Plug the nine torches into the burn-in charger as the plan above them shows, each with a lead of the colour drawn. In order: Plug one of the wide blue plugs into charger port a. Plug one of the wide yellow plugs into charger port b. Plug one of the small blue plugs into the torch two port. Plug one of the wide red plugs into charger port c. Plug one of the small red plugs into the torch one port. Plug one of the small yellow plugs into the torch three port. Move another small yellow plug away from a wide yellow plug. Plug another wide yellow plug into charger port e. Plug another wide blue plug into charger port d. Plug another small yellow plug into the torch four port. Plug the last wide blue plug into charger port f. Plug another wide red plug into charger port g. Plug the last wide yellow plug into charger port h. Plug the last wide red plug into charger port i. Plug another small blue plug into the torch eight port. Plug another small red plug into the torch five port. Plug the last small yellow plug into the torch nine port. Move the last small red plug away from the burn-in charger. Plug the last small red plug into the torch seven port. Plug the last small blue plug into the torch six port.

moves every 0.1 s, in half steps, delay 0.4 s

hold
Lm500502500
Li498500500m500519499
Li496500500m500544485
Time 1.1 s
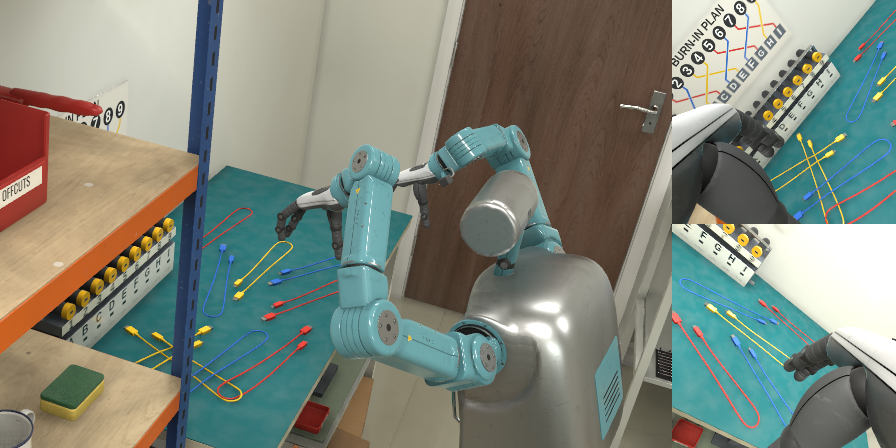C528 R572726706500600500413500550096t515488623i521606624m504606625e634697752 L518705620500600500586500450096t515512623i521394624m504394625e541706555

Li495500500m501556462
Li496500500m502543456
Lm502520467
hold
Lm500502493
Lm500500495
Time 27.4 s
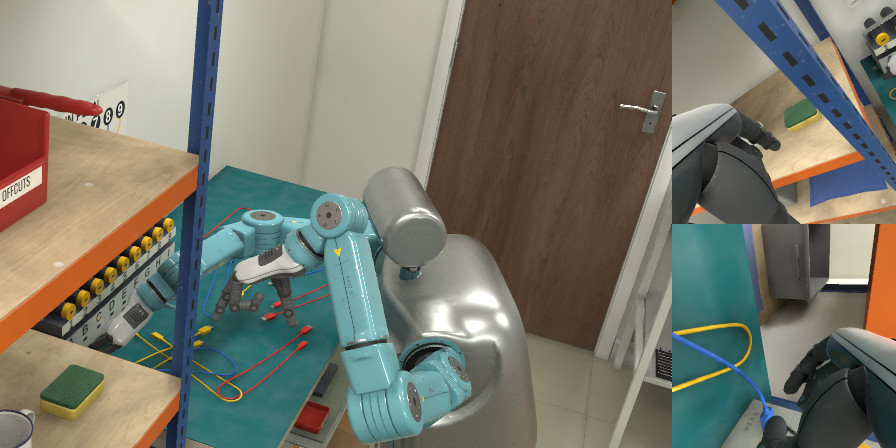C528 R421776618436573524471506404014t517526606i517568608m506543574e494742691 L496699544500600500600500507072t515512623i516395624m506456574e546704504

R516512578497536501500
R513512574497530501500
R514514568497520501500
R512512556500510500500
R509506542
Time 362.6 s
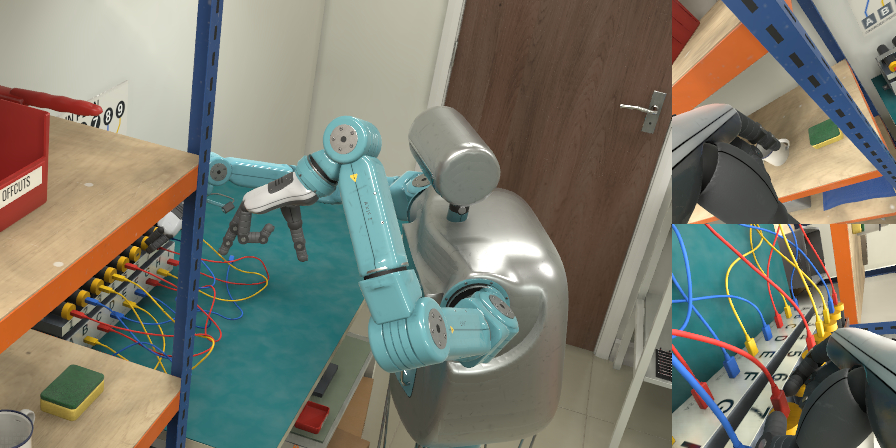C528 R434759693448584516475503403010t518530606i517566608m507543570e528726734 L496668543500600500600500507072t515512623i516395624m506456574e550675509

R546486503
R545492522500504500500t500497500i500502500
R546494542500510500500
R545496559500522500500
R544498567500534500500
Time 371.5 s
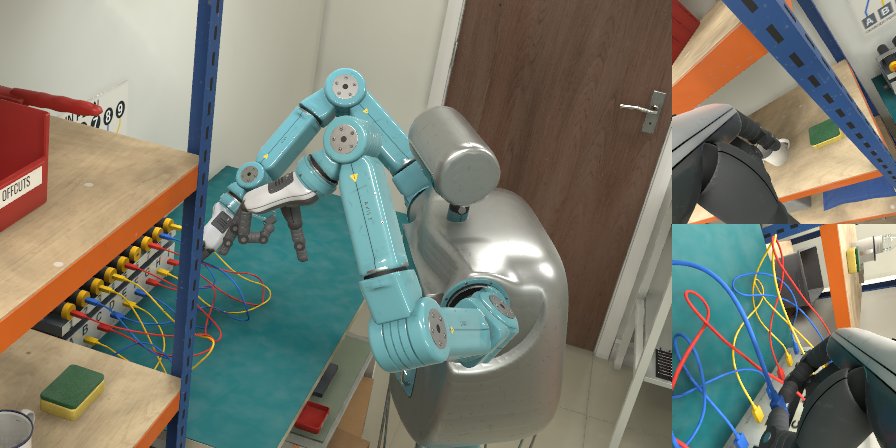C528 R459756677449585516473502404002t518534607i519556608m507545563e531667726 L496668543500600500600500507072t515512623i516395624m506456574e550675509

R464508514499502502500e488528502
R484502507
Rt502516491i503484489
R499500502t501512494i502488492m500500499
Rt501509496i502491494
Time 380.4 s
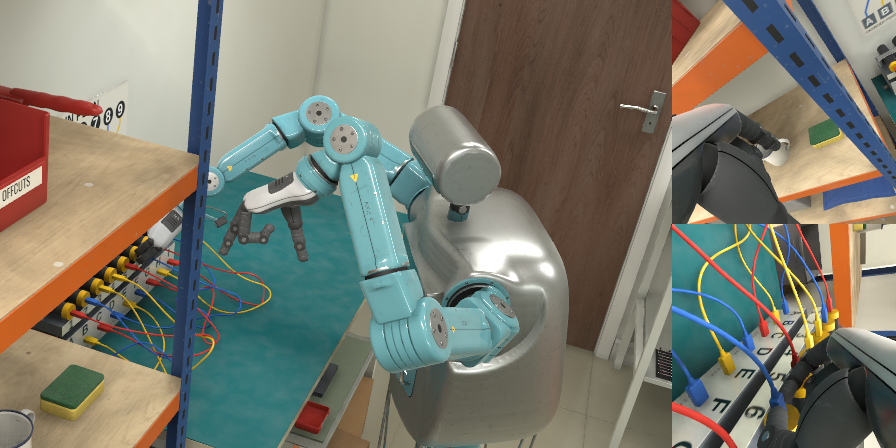C528 R430759680443580518473503404002t519534606i520557608m507545563e519683720 L496668543500600500600500507072t515512623i516395624m506456574e550675509

Rm500499506
Ri499501500m500500506
R503498499t499500500m499500506
R508490497m499499505
R516480493
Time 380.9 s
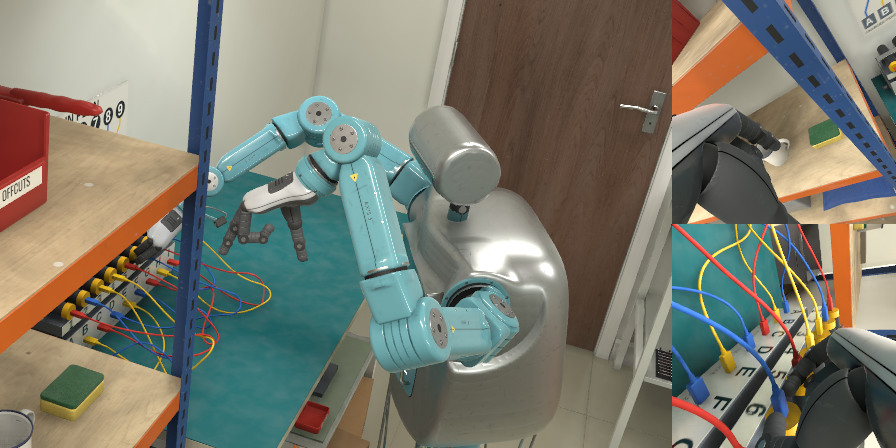C528 R430759681443580519473503404010t518529607i518565608m507544566e519683720 L496668543500600500600500507072t515512623i516395624m506456574e550675509

R534468485m500500502
R554458483t500497500i500502500
R574452482500496500500t499492500i499508499
R585456482500488500500t499491500i499511500
R592468485499476497500t499491500
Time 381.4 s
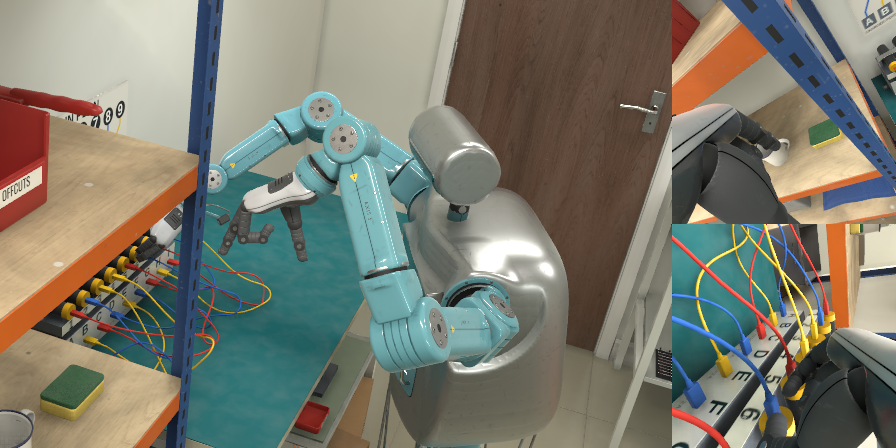C528 R432756680443580519473503404010t517529607i518565608m506543573e520680720 L496668543500600500600500507072t515512623i516395624m506456574e550675509

R595482488499464497500i499504500e555508573
R592490490499454497500
R588494490499450497500
R585494491498448495500
R585494491498448495500
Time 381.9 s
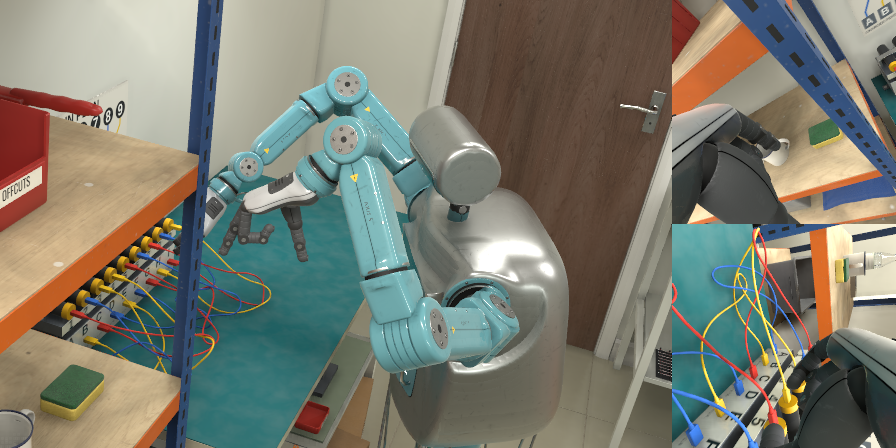C528 R453745675441580511485502401025t516519607i517575608m506544574e531665725 L496668543500600500600500507072t515512623i516395624m506456574e550675509

R583494492499452497500
R581496491499458497500
R575496491499468497500
R564496491501478498500
R548498493501488498500
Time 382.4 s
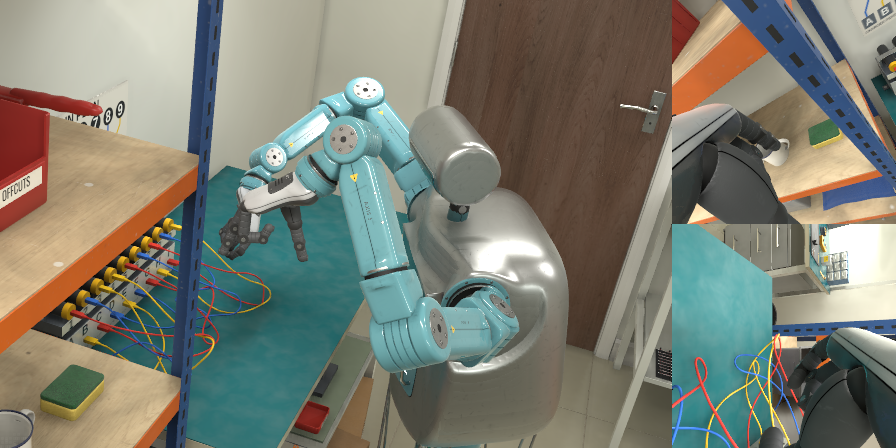C528 R475744671443581486525501403027t516518607i516575608m506544574e543677744 L496668543500600500600500507072t515512623i516395624m506456574e550675509

R532498496
R517498496
hold
hold
hold
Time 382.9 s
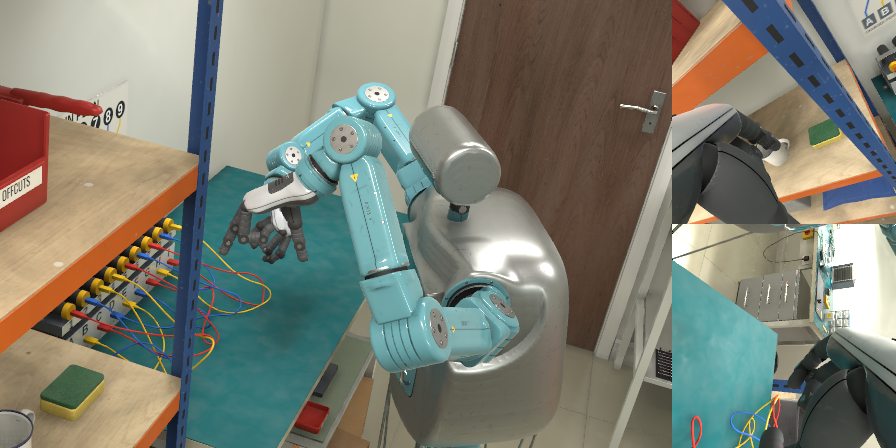C528 R494743668449582472549500413027t516518607i516575608m506544574e551681750 L496668543500600500600500507072t515512623i516395624m506456574e550675509

hold
R502500501500498500500
hold
hold
hold
hold
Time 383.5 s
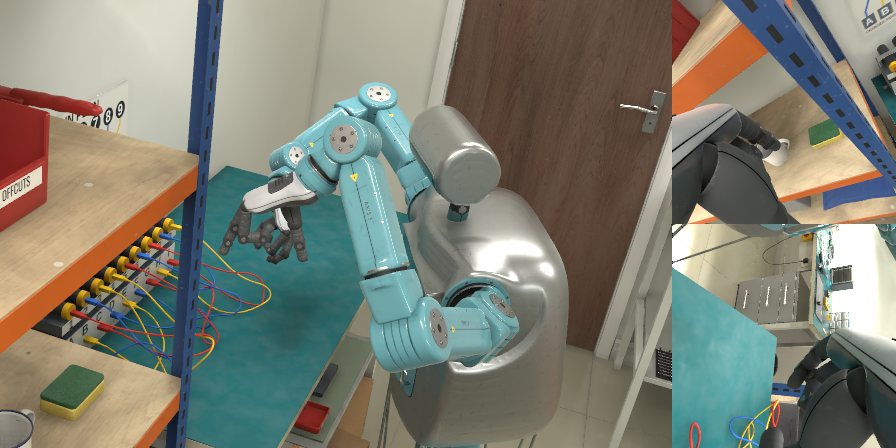C528 R495742668450582472549500413027t516518607i516575608m506544574e552681750 L496668543500600500600500507072t515512623i516395624m506456574e550675509

hold
hold
hold
hold
hold
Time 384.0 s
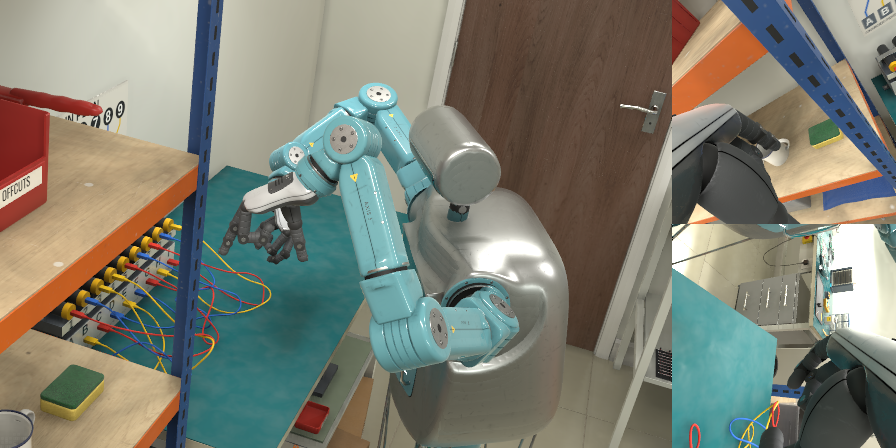C528 R495742668450582472550500413027t516518607i516575608m506544574e552681750 L496668543500600500600500507072t515512623i516395624m506456574e550675509

hold
hold
hold
hold
hold
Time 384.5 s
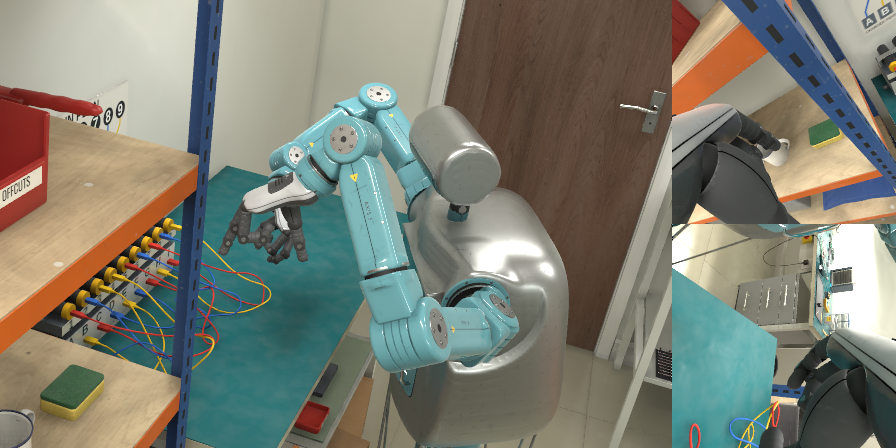C528 R495742668450582472550500413027t516518607i516575608m506544574e552681750 L496668543500600500600500507072t515512623i516395624m506456574e550675509

done
